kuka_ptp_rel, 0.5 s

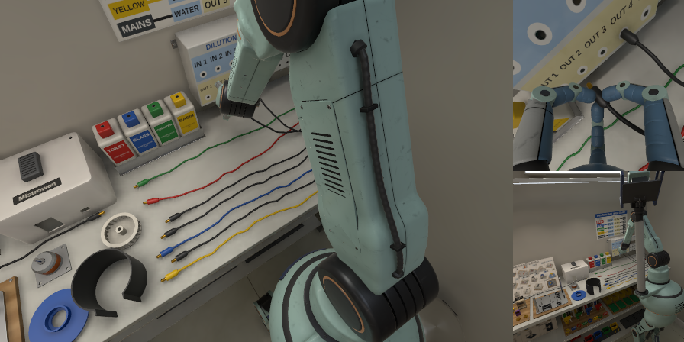R joints 2 27 120 32 -24 127, 591 -79 151, 72 -25 -65, -69 -36 -63, 13, tips 0 -13 132, 14 6 132, -14 6 132. Torso joints 307. Base. Head -32 58. Camera 29 173 695, 45 -28 -85, -53 -85 0

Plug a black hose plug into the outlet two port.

PTP_REL {A1 -0.51, A2 5.42, A3 -3.48, A4 -1.69, A5 -5.26, A6 6.53}
GRIP(0.0)
SET_index({index_x -1.0, index_y 0.3, index_z 0.0})
